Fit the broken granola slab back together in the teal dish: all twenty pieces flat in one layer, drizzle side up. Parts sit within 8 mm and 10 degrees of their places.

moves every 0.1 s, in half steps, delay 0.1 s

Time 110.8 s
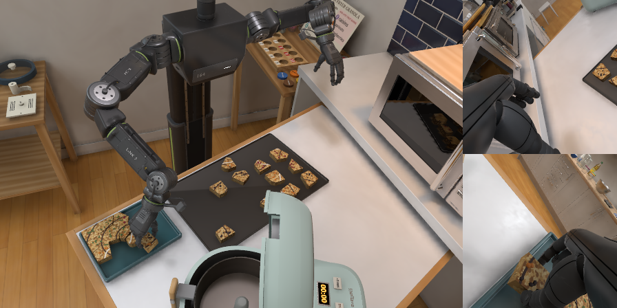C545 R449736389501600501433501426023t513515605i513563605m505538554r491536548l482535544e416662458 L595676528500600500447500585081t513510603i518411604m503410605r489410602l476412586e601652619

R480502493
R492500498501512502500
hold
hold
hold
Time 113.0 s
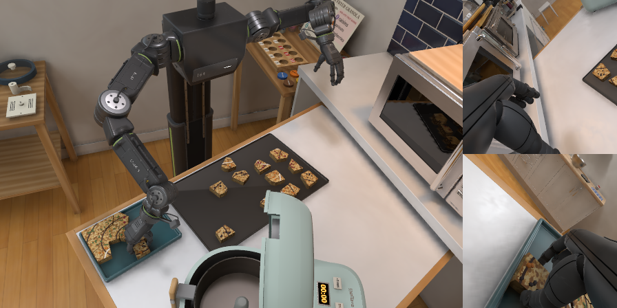C545 R445743388499600500419499442023t513515605i513563605m505538554r491536548l482535544e422667456 L595676528500600500447500585081t513510603i518411604m503410605r489410602l476412586e601652619

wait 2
Rt501506499i500494499
Rt500502500i500498500
Rt500499500i500501500
Rt500499500i500501500
Rt500498500i500502500
Rt500497500i500502500
Ri500502500
Rm500499502r500500501l500500501
R499496503m500499504r500499504l500500502
R498484501m500500505l500498504
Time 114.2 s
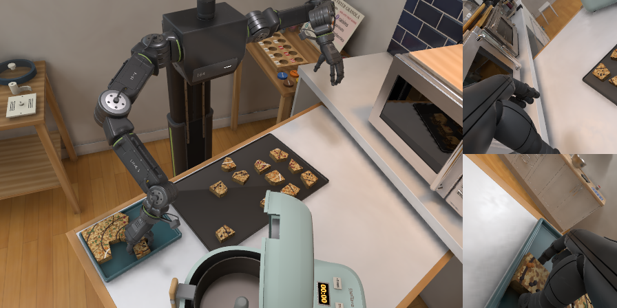C545 R445743388499600500419499441028t513511605i512567605m505538554r491536548l482535544e422667456 L595676528500600500447500585081t513510603i518411604m503410605r489410602l476412586e601652619

R499472503500498500500m500500505r500499505
R504460507500488500500m500500504r500499503l500500502
R510456513501476502500r500499503l501500501
R519464524501456502500m500500502l501500501e460470511
R525474532502438503500l501499502
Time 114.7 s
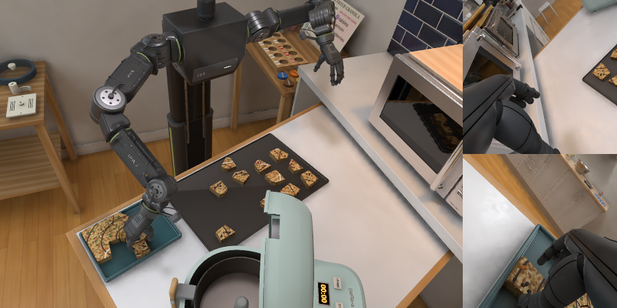C545 R446738389499600500424499435028t513511605i512567605m505537561r491534555l482533548e419664457 L595676528500600500447500585081t513510603i518411604m503410605r489410602l476412586e601652619

R535484540504420502500l500500501
R542490548504404502500l500500501
R545492550504396502500
R547492553502390503500
R547492553500390504500
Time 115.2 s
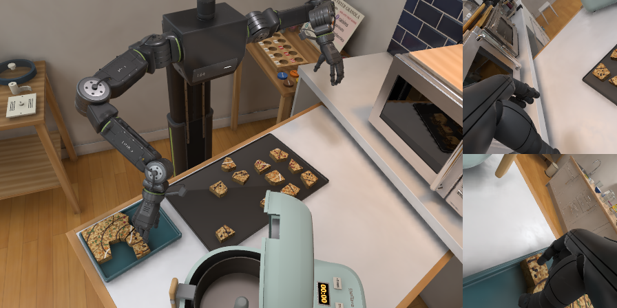C545 R453735396496600501472499404028t513511605i512567605m505537562r491534555l482533550e407661462 L595676528500600500447500585081t513510603i518411604m503410605r489410602l476412586e601653619

R548492555499390503500e453494530 Le500498496
R548494555499388503500e462494527
R548496555499388503500e467498524
R547496553499388503500e476502519
R547494553497390502500
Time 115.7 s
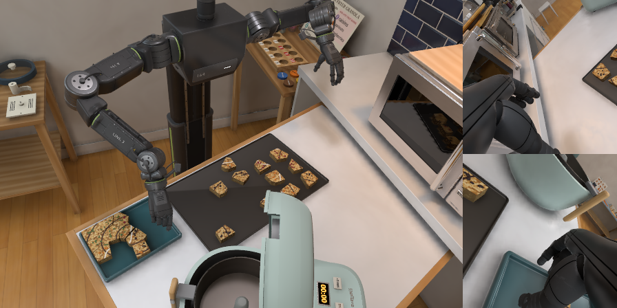C545 R463734407493600497546500411028t513511605i512567605m505537562r491534555l482533550e398660468 L595676528500600500447500585081t513510603i518411604m503410605r489410602l476412586e601653619

R546494552496390500500
R546496552496390500500
R545496550496390500500
R548498551495388499500
R548498551496388498500
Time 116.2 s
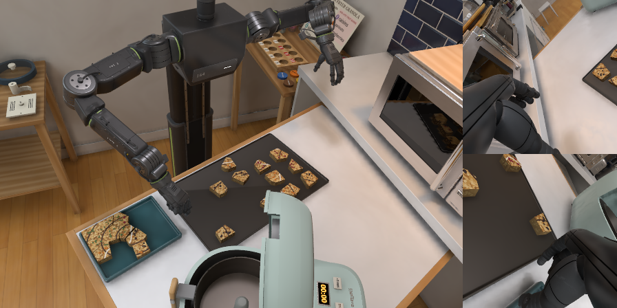C545 R472734417495599490594501466028t513511605i512567605m505537562r491534555l482533550e396660469 L595676528500600500447500585081t513510603i518411604m503410605r489410602l476412586e601653619

R549498552496388498500
R549498552498388497500e549516469
R549500552497388495500e559516466
R549502552497388495500e570512461
R547502553497388495500
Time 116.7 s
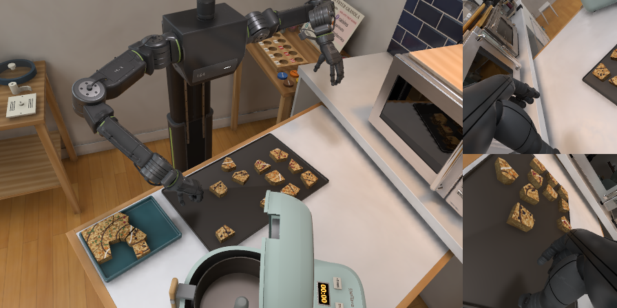C545 R481734426505599487591501541028t513511605i512567605m505537562r491534555l482533550e404663464 L595676528500600500447500585081t513510603i518411604m503410605r489410602l476412586e601653619

R546502552498390497500
R546504552498390497500e591508466
R546504552498390497500e599506468
R546506552500390496500e606496471
R546506552500390496500e618486473
